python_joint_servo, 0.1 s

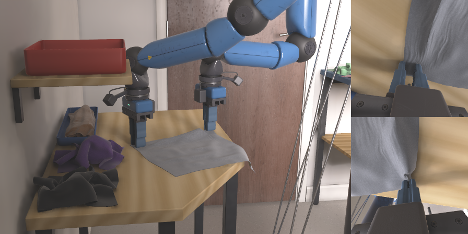R joints -18 -11 109 0 -98 -4, 350 -131 29, 0 0 -100, 38 -93 0, 2. L joints -30 41 33 0 -74 -127, 566 -62 14, 0 0 -100, -39 92 0, 18. Torso joints 766. Base. Camera 614 1100 402, -13 -96 -27, -99 13 0
right.servo_j([-0.306, -0.200, 1.903, -0.002, -1.704, -0.078])
right.gripper.move(0.002)
left.servo_j([-0.520, 0.713, 0.578, -0.002, -1.290, -2.224])
left.gripper.move(0.018)
torso.move(0.766)
base.move(0.000, 0.000, 0.000)

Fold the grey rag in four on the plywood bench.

right.servo_j([-0.304, -0.198, 1.902, -0.001, -1.706, -0.081])
right.gripper.move(0.000)
left.servo_j([-0.523, 0.733, 0.529, -0.003, -1.262, -2.220])
left.gripper.move(0.011)
